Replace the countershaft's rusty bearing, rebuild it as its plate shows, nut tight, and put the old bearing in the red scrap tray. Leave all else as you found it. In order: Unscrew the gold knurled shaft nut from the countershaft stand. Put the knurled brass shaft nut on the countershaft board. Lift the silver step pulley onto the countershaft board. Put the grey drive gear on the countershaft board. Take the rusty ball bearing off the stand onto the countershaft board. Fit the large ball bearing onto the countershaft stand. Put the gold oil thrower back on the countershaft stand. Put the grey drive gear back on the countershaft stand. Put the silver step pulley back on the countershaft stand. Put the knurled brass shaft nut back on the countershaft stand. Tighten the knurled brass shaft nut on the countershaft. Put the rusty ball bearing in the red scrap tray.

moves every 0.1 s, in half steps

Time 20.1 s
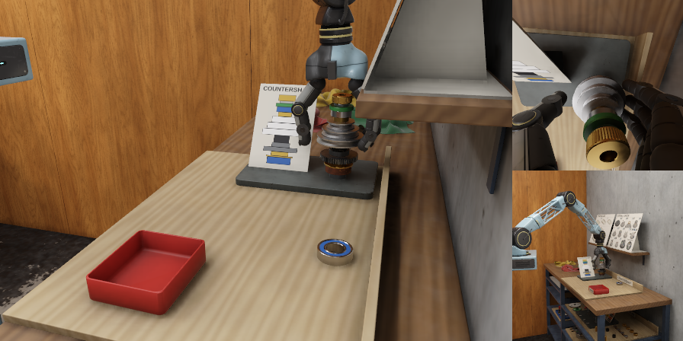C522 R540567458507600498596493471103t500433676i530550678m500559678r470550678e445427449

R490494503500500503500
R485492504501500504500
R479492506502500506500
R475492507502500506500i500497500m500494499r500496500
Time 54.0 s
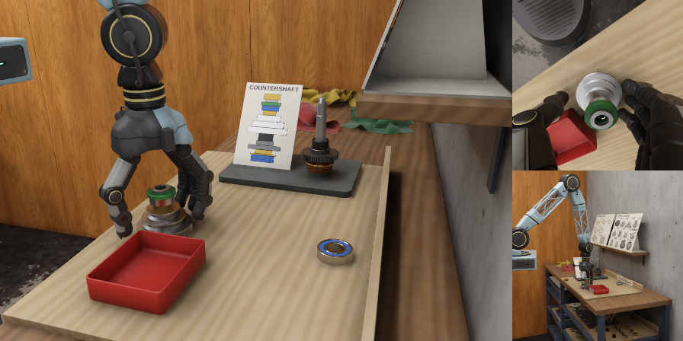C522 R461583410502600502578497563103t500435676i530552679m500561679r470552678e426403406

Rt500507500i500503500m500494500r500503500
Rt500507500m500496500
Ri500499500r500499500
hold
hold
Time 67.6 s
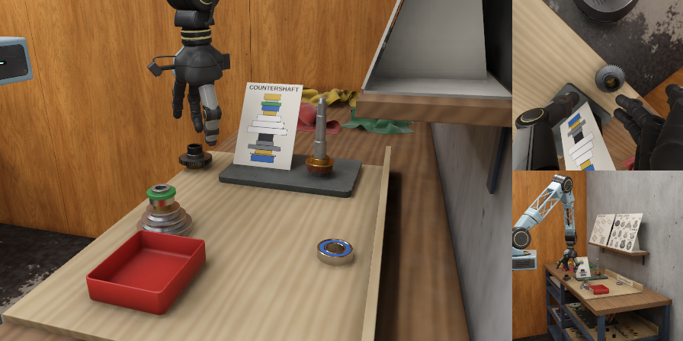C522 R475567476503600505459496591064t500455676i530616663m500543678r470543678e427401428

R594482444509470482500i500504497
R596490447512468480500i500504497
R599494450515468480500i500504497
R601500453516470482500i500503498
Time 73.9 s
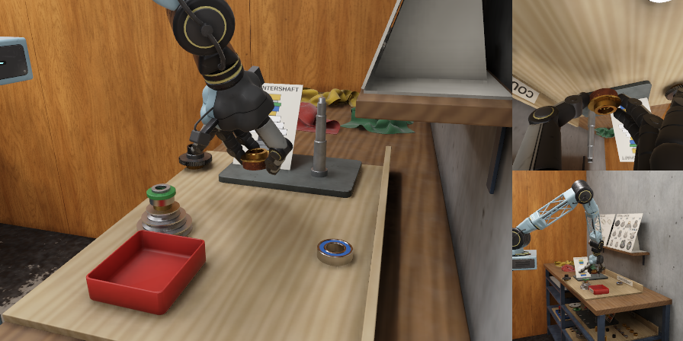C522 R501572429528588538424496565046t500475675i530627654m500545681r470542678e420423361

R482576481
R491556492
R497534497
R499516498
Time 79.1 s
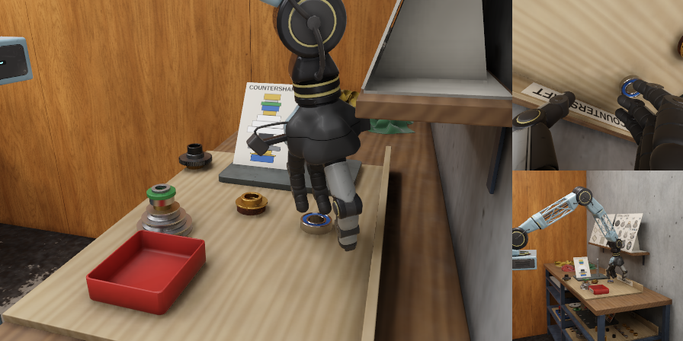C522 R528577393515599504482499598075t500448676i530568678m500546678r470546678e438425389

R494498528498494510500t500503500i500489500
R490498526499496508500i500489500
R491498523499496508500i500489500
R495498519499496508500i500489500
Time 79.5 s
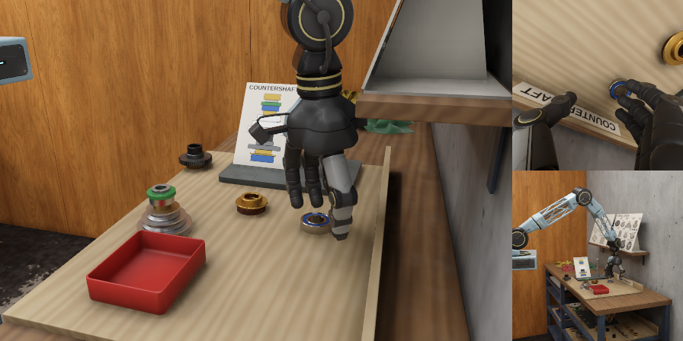C522 R526577399509600503478499598072t500451676i530554678m500546678r470546678e440425392

R497498518498498507500t500503500i500501500m500499500r500499500
R497500513498498504500t500501500i500499500m500501500r500501500
R496500511498498504500i500497500m500501500
R498504507m500501500
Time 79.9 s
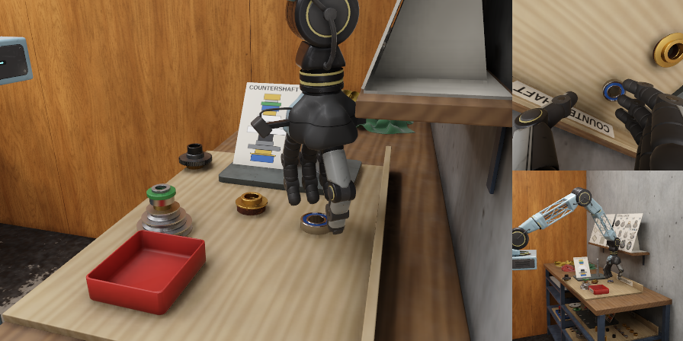C522 R526577402505600502477499597071t500452676i530550678m500547678r470546678e441426395

R498506504500500503500
R498506501
R498504501
R498504501500498500500
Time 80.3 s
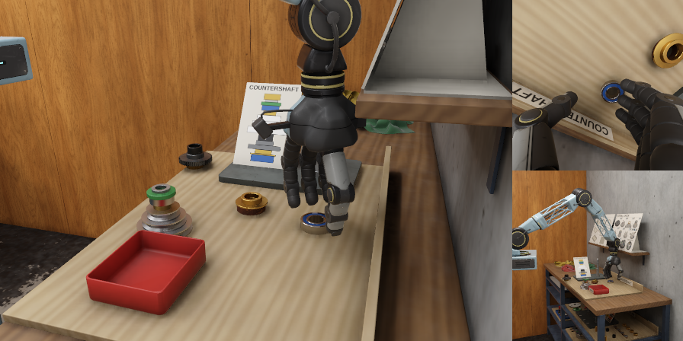C522 R526578403503600502477499597072t500452676i530547678m500547678r470547678e442427396

hold
R500502500
hold
R500502500
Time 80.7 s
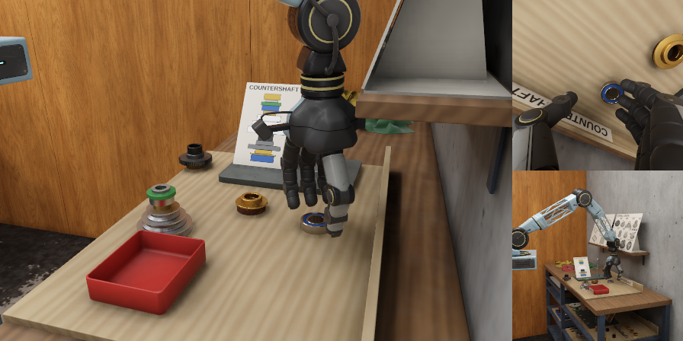C522 R525579403503600502476499597072t500452676i530547678m500547678r470547678e442427395

hold
hold
hold
R499492506501494502500
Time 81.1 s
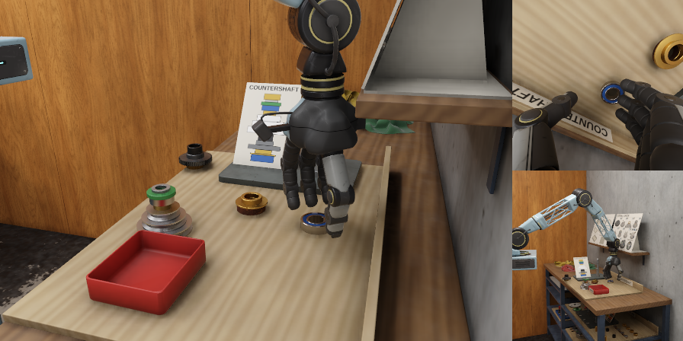C522 R525579403503600502475499597072t500452676i530547678m500547678r470547678e442427395

R497488515500486503500
R494494528498476504500
R495504538498470504500
R497510531500474503500
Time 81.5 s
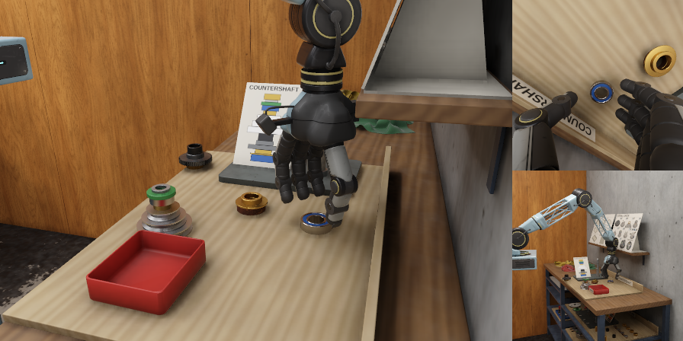C522 R525578409500600501460499592072t500452676i530547678m500547678r470547678e443427396

R498512517498482501500
R498510507498490501500
R500508503
R500504500500498500500
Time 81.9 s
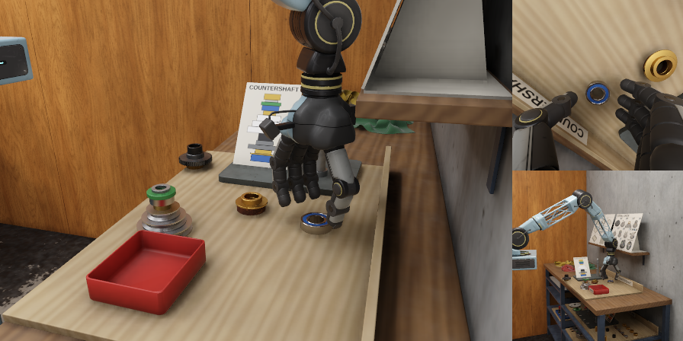C522 R524580411499600500452499588072t500452676i530547678m500547678r470547678e444429397

hold
hold
hold
R500514500t500502500i500498500m500498500r500498500
R499524498t500501500i500499500m500499500r500500501
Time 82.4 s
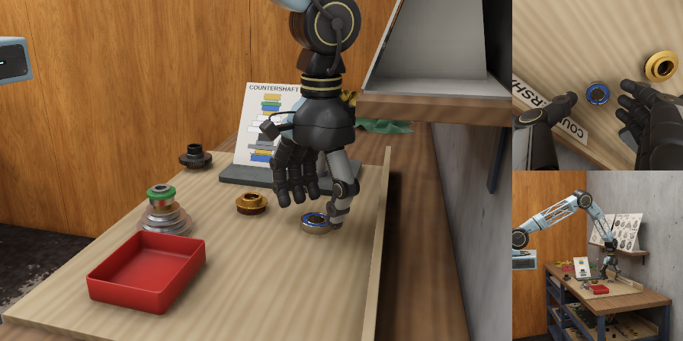C522 R524581411499600501452499588071t500452676i530547678m500547678r470547678e445430397

R500528497t500504500i500498500m500498500r500498500
R502520499t500501500
R500514500i500499500m500499500r500499500
R498508501t500504499i500497500m500497500r500497500
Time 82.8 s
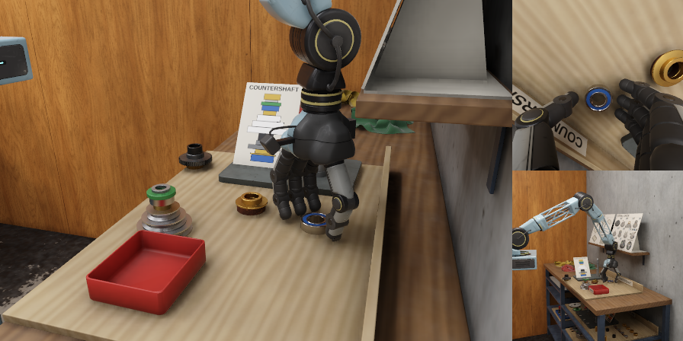C522 R525586411499600501452499588068t500454676i530545678m500545678r470545678e446433397

R497504500t500501500i500499500m500499500r500499500
Rt500502500i500499500m500499500r500499500
Rt500500501i500498500m500499500r500499500
hold
Rt500502500m500498500r500498500
Rt500505500i500496500m500495500r500495500
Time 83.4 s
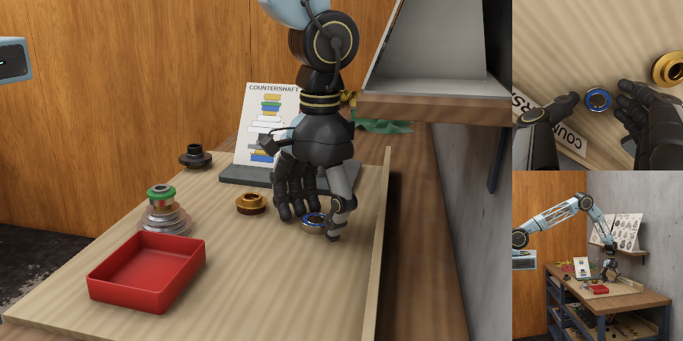C522 R524586411500600500452500588064t500456676i530543678m500543678r470543678e446433397

Rt500508500i500493500m500492500r500492500
Rt500511500i500490500m500490500r500490500
R500502500t500511500i500489500m500489500r500489500
Rt500503499i500500499m500499500r500500499
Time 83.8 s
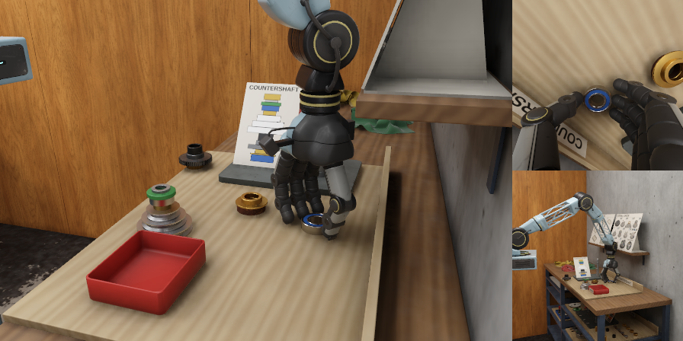C522 R524586411500600500452500588050t500462676i530535678m500535678r470534678e446433397

Rt500504498i500501499m500499499r500501499
Rt500507497i500501499m500498498r500501499
Rm500497499
Rt500509499i500496500m500493499r500496500
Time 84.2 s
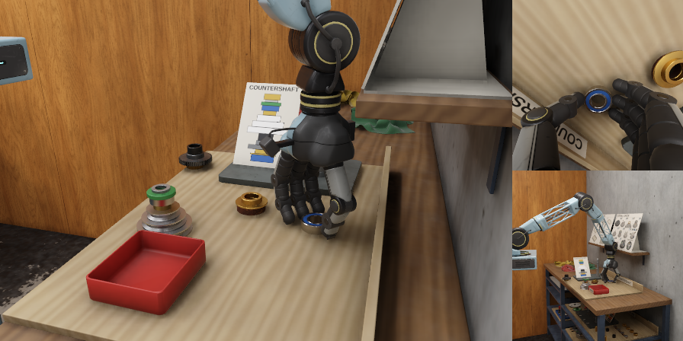C522 R524587410499600500452499588048t500465675i530534677m500536678r470533677e447433397

Rt500507499
Rt500507499m500492499
Rt500507499i500498500m500490499r500497500
Rt500508499i500498500
hold
R500500500
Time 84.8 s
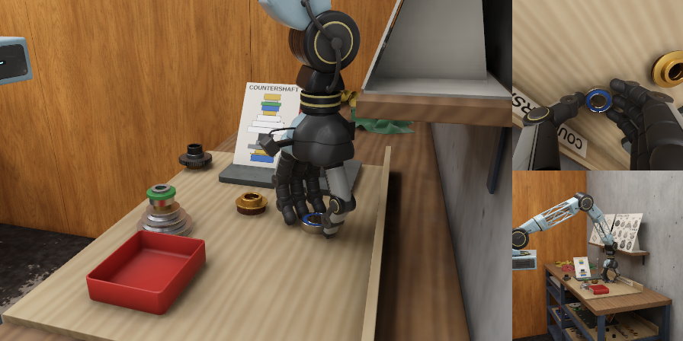C522 R524586410499600500452499588047t500466676i530529677m500536678r470528677e446433397

R500488500t500509498i500498500m500489498r500499500
R498474504
R497450518502496499500
R497432534500494500500e477456519
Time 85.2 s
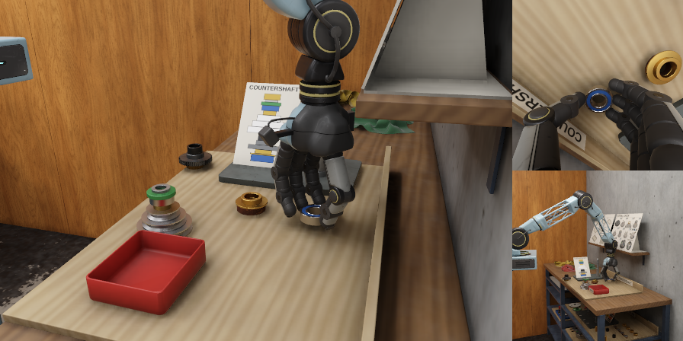C522 R524581412500600501451499587046t500467676i530527677m500537679r470527677e444429397

R496420549501492502500m500487498r500499500e476452527
R495420561501488502500
R497422562501484502500
R498424564501484502500
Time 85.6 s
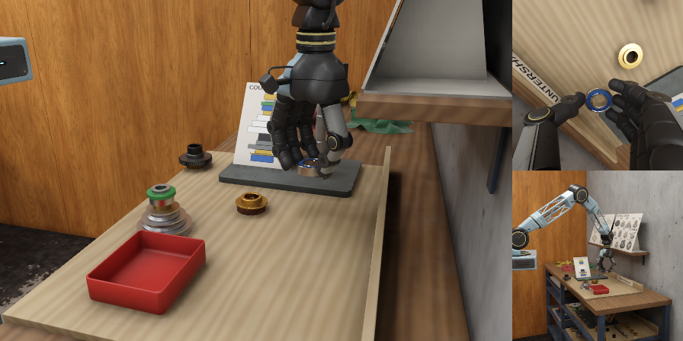C522 R523564424499600501443498582046t500467676i530527677m500536679r470527677e439419403

R502426568501486502500
R504428571501486502500
R507430572501484502500
R512434575501484502500
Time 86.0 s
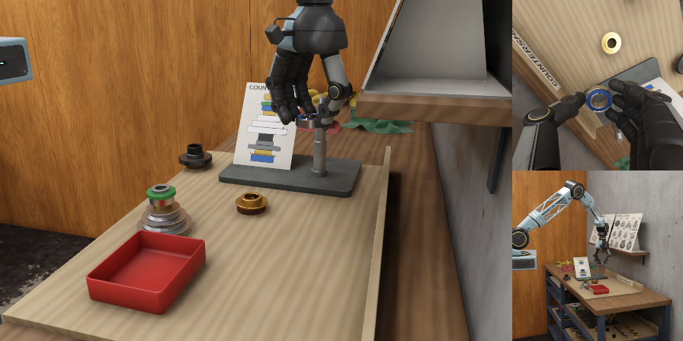C522 R524548440498600502434498575046t500467676i530527677m500536679r470526677e435413409

R518442579501484502500
R523452579501484502500
R528470570500488500500
R530490558500492500500
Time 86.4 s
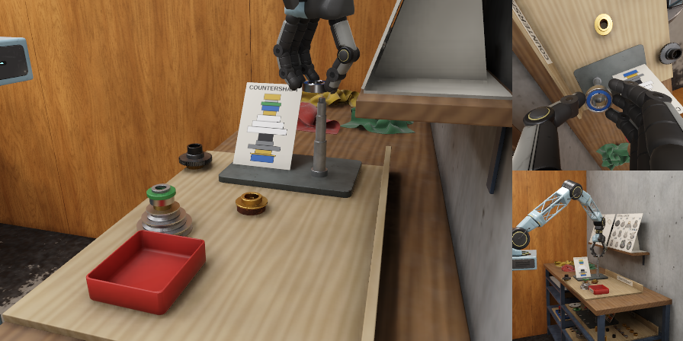C522 R529538456497600502426497567046t500467676i530527677m500536679r470526677e437414416

R522506536
R511514517502498499500
R503512503
R500506500
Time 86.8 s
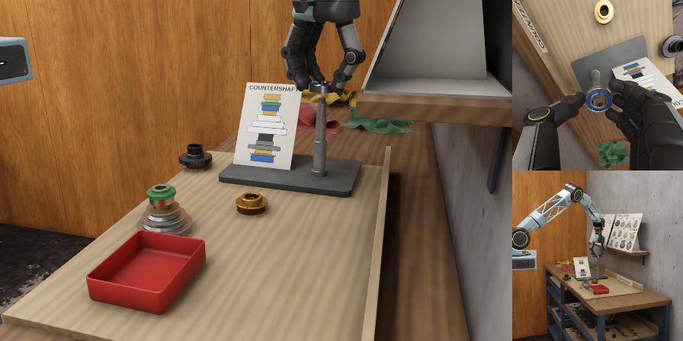C522 R532540461497600502425497566046t500467676i530527677m500536679r470526677e440417419

hold
hold
hold
hold
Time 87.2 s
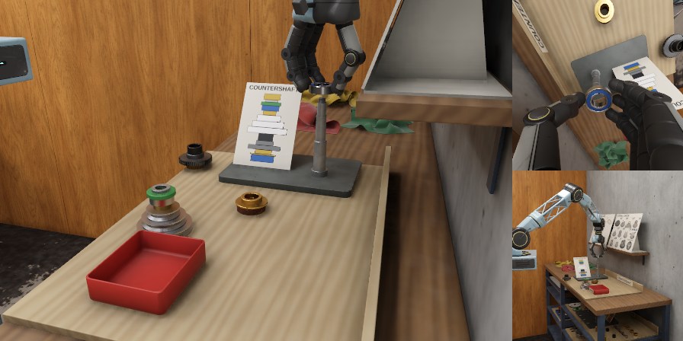C522 R532541461498600502425497566046t500467676i530527677m500536679r470526677e440417419

hold
R501514494
R501532489
R501556492
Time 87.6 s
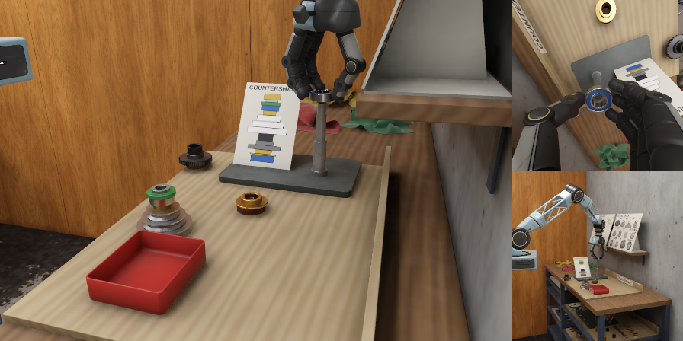C522 R533544460498600502425497566046t500467676i530527677m500536679r470526677e441419418

R500572497
R499578498
R499572498
R497552500
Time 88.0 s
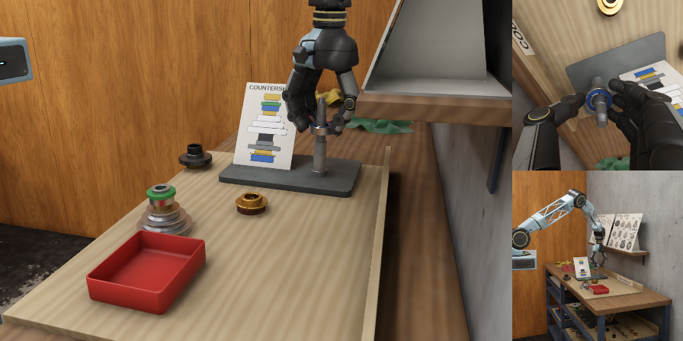C522 R533560460497600502425496566046t500467676i530527677m500536679r470526677e447427419

R498532501m500486497
R500516500
R500508500
hold
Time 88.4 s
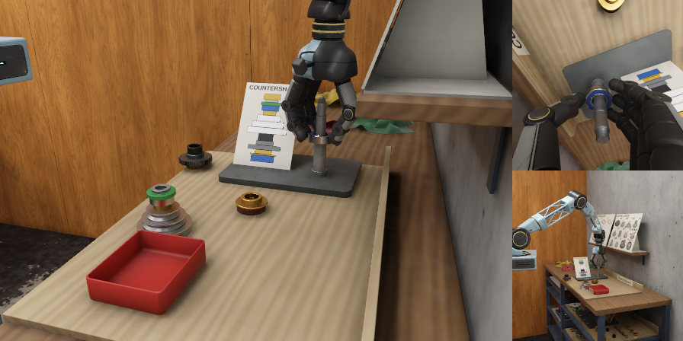C522 R533565460497600502425497566046t500467676i530527677m500536679r470526677e448429419

R499502498
hold
R502500499
hold
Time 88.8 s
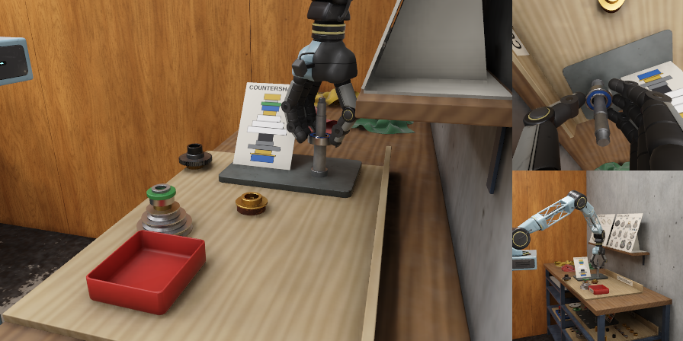C522 R533566460497600502425497566046t500467676i530527677m500536679r470526677e448429419

hold
R499502498512500490500
R496508495523502481500
R495512491528502474500
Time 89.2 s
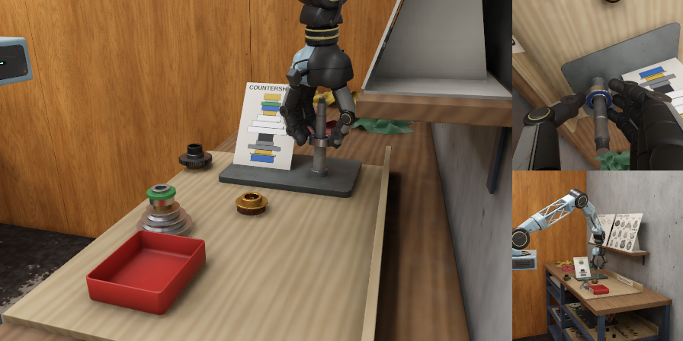C522 R532567459507599513425496566046t500467676i530527677m500537679r470526677e447427413

R496520493528502474500
R496524495528500477500
R499526496526500479500
R499530496523502481500
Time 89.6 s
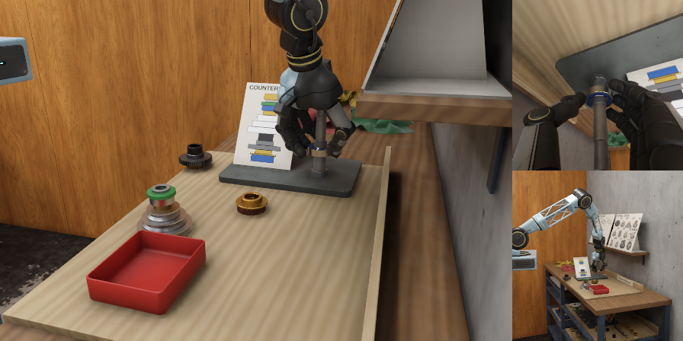C522 R532572459523592531425497566046t500467676i530527677m500537679r470526677e444428397

R497532497517502486500
R500530497509500492500
R500526500
R501518502
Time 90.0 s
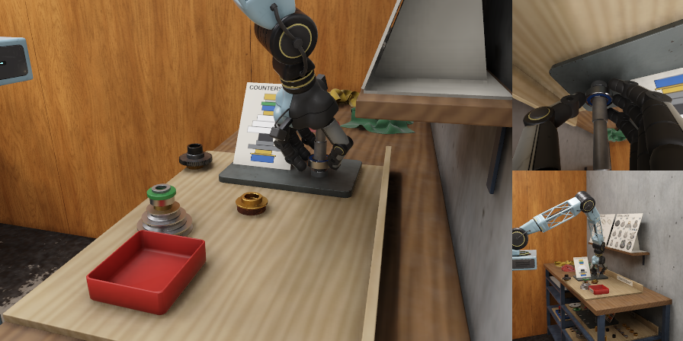C522 R532579459527589536425496566046t500467676i530527677m500537679r470526677e445434390

R500512500
R500506500
hold
hold
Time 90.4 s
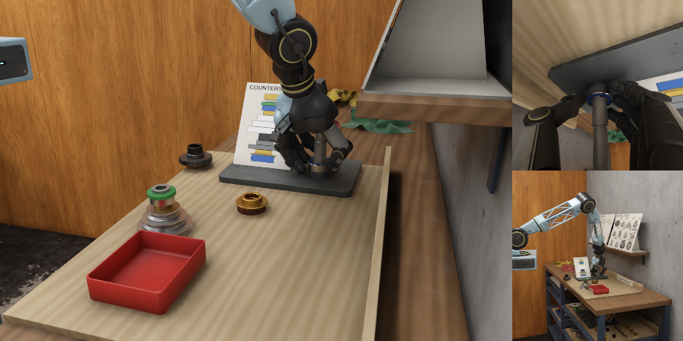C522 R532580459527589536425496566046t500467676i530527677m500537679r470526677e445435390

hold
Rt500492500i500506501m500506500r500506501
Rt500491501
Rt500489501i500506501m500507501r500506501
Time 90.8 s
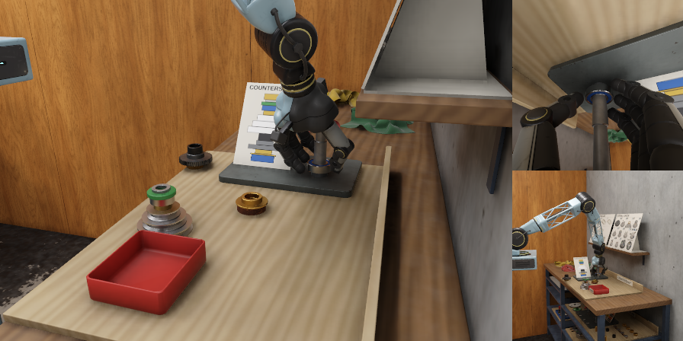C522 R532580459527589536425496566057t500461676i530532678m500541679r470531678e445435390

Rt500491501i500506501m500506500r500506501
Rt500492500i500506501r500505501
Rt500494499i500505500m500503499r500505500
Ri500504500r500504500
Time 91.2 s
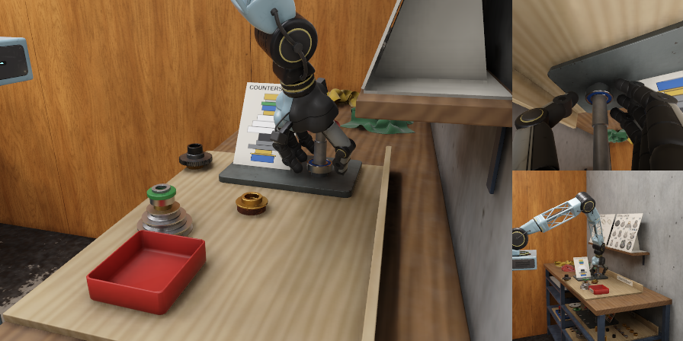C522 R532580459527589536425496566070t500453676i530538679m500546679r470537679e445435390

Ri500504500r500504500
Rt500499500i500505500r500504500
Rr500504499
Ri500504499r500504499
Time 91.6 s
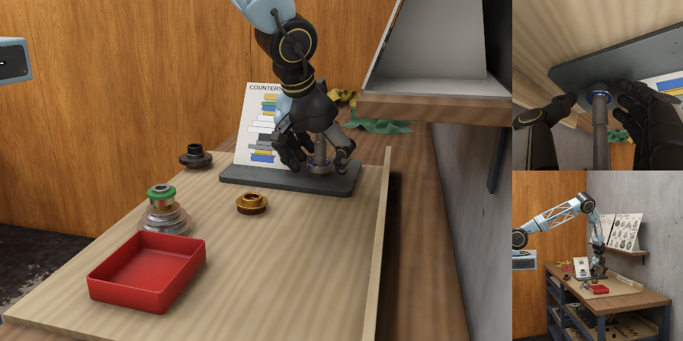C522 R532580459527589536425496566072t500451676i530542679m500547679r470541678e445435390

Ri500504499r500505499
R499498498r500505500
R496486493i500502500
R487470485
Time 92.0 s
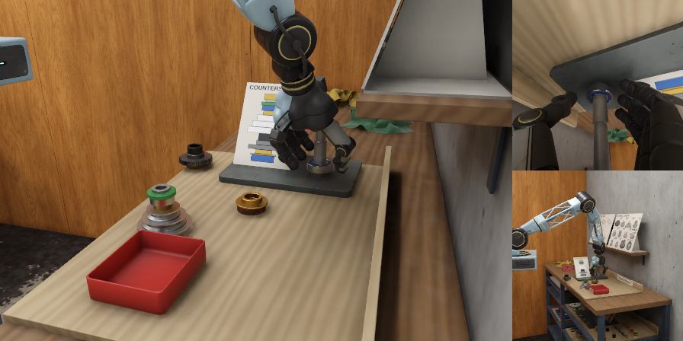C522 R531578458527589536425496566072t500451676i530546678m500547679r470546678e444434389

R468460467494500505500
R447460451485500513500e464436516
R432474442480498519500e467434532
R423490437475498523500e473442540
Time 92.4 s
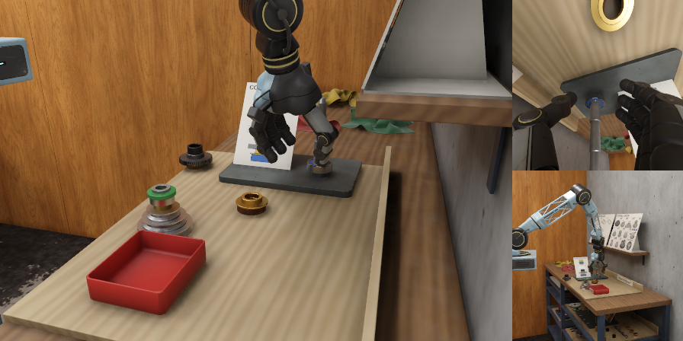C522 R519571447518595526425496566072t500451676i530546678m500547679r470547678e437422391

R422496432472498526500
R420496434470498527500
R426492441473500524500
R437492448477500519500
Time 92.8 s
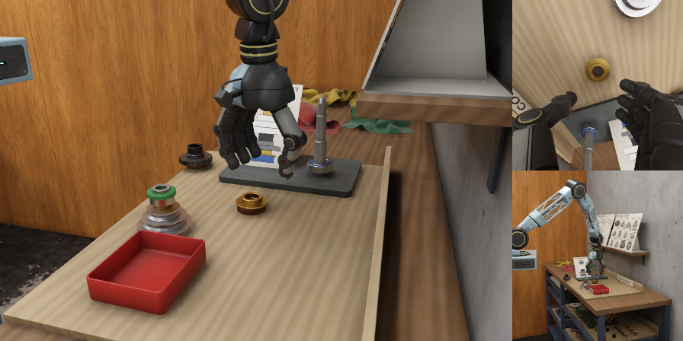C522 R502570433502600507425496566072t500451676i530546678m500547679r470547678e433413399

R457498463486500511500
R475506479492500506500
R488508489
R495508497
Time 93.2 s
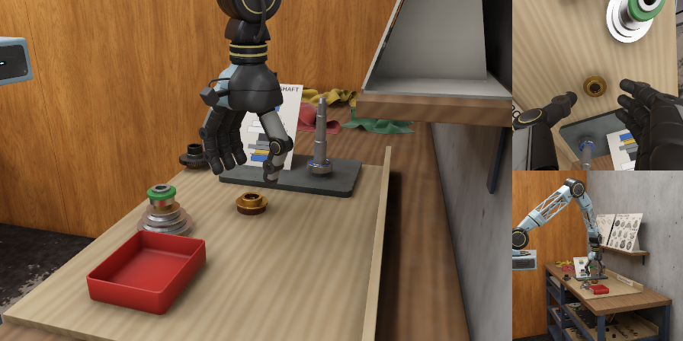C522 R497571428498600502425497566072t500451676i530546678m500547679r470547678e431411401

hold
hold
hold
Rt500498501i500505501m500502500r500504501
Rt500491503i500521502m500513502r500518501
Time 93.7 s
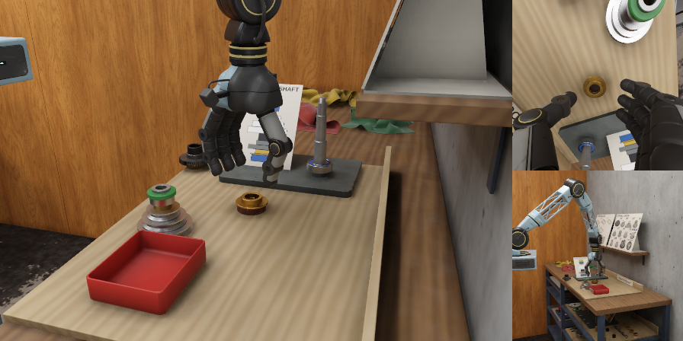C522 R497571429497600502425497566075t500450676i530549679m500548679r470549679e432411401

Rt500475504i500545499m500528502r500550495
Rt500462500i500566482m500532500r500563485
Rt500468498i500548482m500529497r500549483
Rt500480496i500531482m500518497r500525487
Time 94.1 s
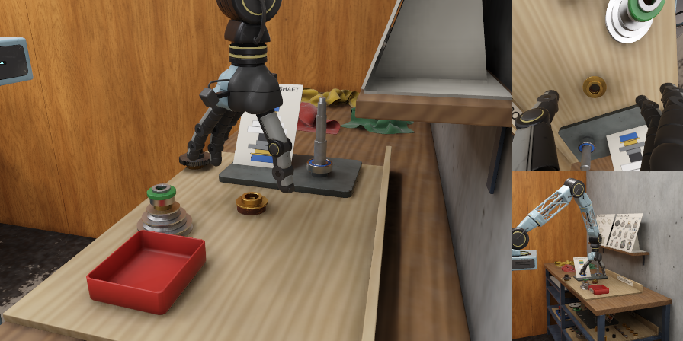C522 R497571429497600502425497566148t500414678i530614665m500585679r470613666e432411401

Rt500491497i500513490r500512491
Ri500508493r500509493
Rt500497499i500504497
Rt500502499m500496500
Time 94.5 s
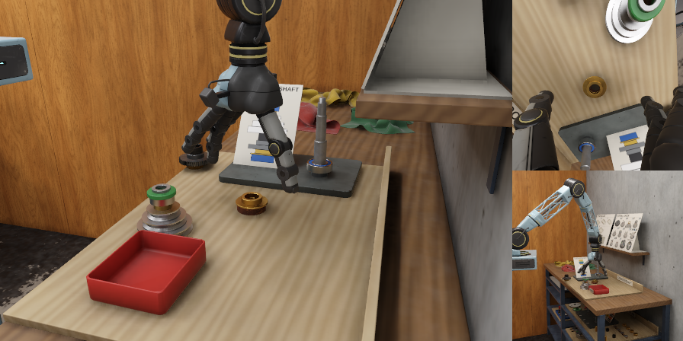C522 R497571429497600502425497566152t500408676i530625657m500590678r470624657e432411401

R500500500500498500500t500506500m500492500
Rt500509500m500490500
Rt500510500m500490500
Rt500510500m500490500
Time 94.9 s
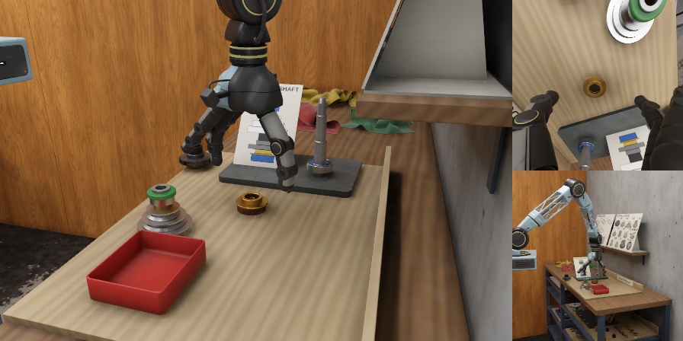C522 R497571429497600502424497565138t500418676i530625657m500579678r470625657e432411401

Rt500508500m500490500
Rt500506500m500490500
Rt500506500m500490500
Rt500507499m500489499
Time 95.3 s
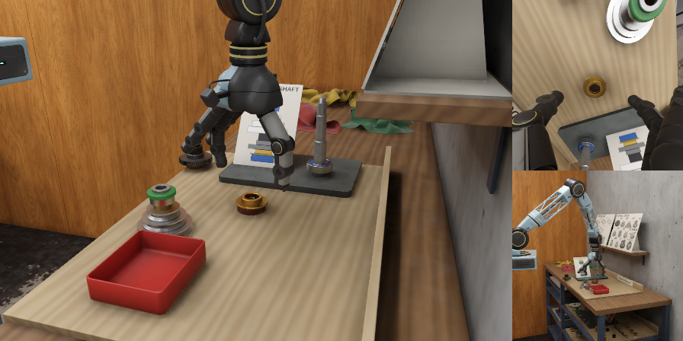C522 R497571429497600502424497565114t500427677i530625657m500564678r470625657e432411401

Rt500508499m500489500
Rt500508499m500489500
Rt500508500m500489500
Rt500508500m500489497
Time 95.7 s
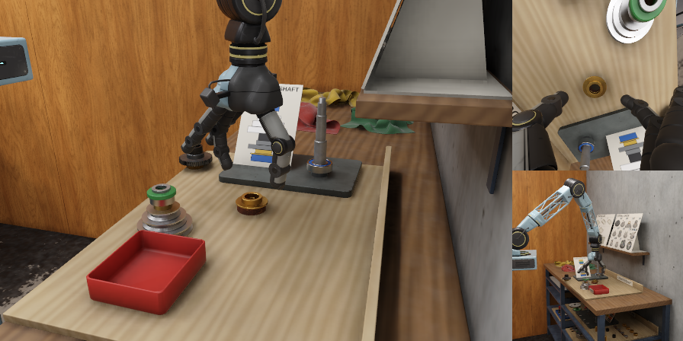C522 R497571429497600502424497565094t500435676i530625657m500553678r470625657e432411401

Rt500509500m500488492
Rt500510500m500489487
Rt500510500m500490486
Rt500509499m500496493
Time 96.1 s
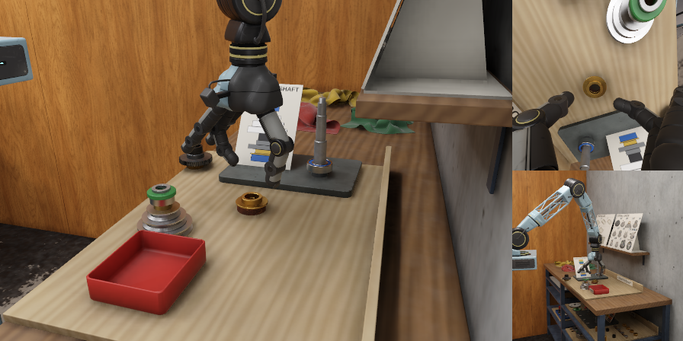C522 R497571429497600502424497565065t500447676i530625657m500535663r470625657e432411401

Rt500510494m500496495
Rt500510489m500497498
Rt500511485
Rt500510487
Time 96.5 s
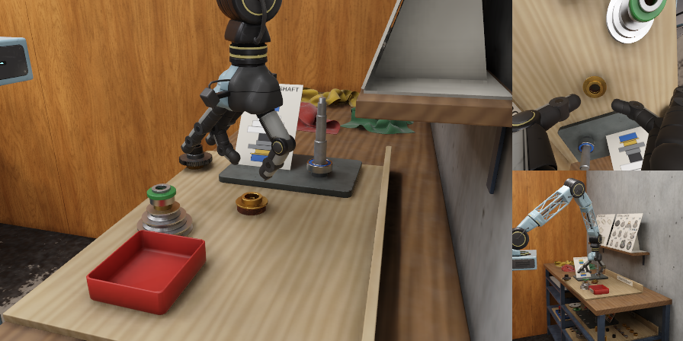C522 R497571429497600502424497565048t500461663i530625657m500533660r470625657e432411401

Rt500504499i500499501m500497499r500499501
Rt500496504i500499500m500500499r500500499
Rt500498500r500500499
Rt500502495m500501500r500501499
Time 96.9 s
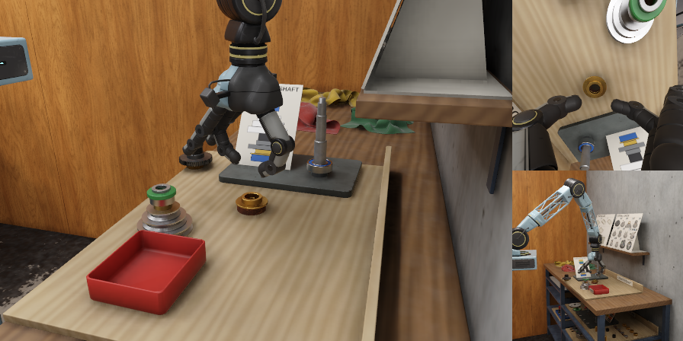C522 R497571429497600502424497565047t500462661i530620661m500532660r470624657e432411401

Rt500502498m500499500
R500504500t500502500i500503497m500495499r500498502
R500510500t500502499i500506495m500500501r500500501
R500514500t500501498i500505495m500498500r500499501
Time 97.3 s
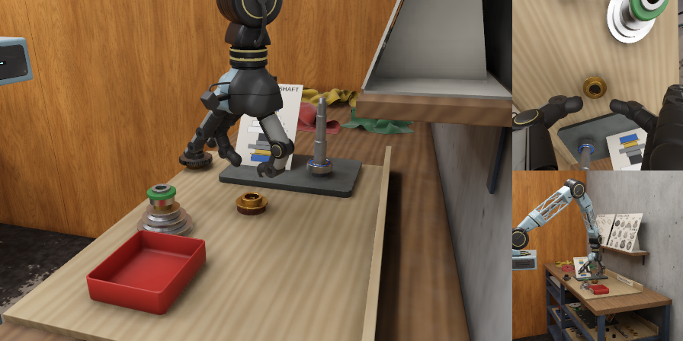C522 R497573429497600502424497565042t500465659i530621661m500530660r470624657e432412401

R500516500t500501499m500503501r500501499
R499518498t500501499i500503497m500502500
R499518498
R500514500
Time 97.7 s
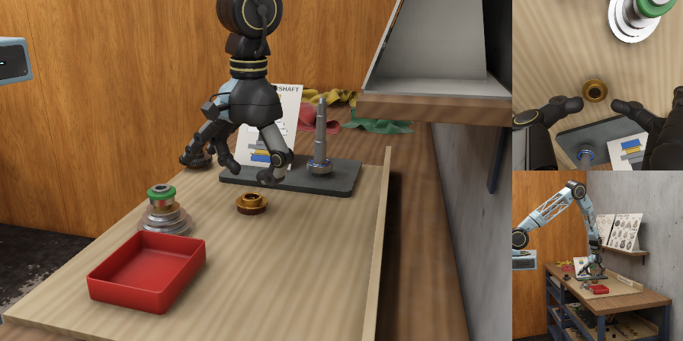C522 R497576428497600502424496565043t500465658i530625657m500532660r470625657e434414401

R500508500500502500500
R500504500
R500502500
hold
hold
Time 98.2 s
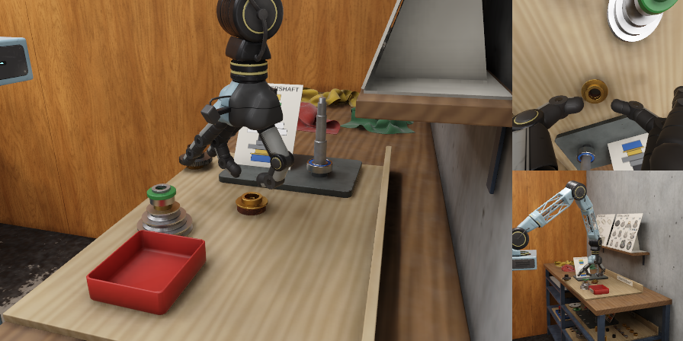C522 R497577429497600502425496566043t500466658i530625656m500532660r470625657e435415402

R503510497500498500500
R505520496
R505530496
R500532497
